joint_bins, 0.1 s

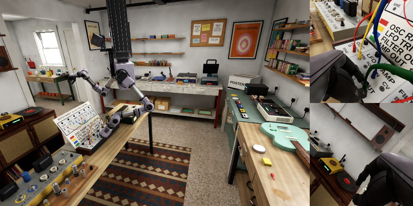R joints 28 18 123 -5 -89 16, 563 -396 1258, 44 -21 -87, 83 -27 48, 7, tips 15 31 124, 22 62 125, 5 44 74, -11 40 66, -27 38 60. L joints -41 20 125 13 -43 64, 296 288 890, 21 -58 -79, -79 -58 21, 0, tips 9 -38 124, 21 -52 125, 5 -45 63, -12 -44 55, -28 -40 51. Torso joints 724. Base. Camera 221 1545 1678, -31 -87 -38, -94 35 -3

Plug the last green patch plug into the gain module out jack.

128 128 128 128 128 128 19 128 128 128 128 128 128 128 128 128 128 128 128 128 128 128 128 128 129 128 127 129 0 125 133 130 128 124 131 128 128 128 128 128 128 128 128 128 128 128 128 128
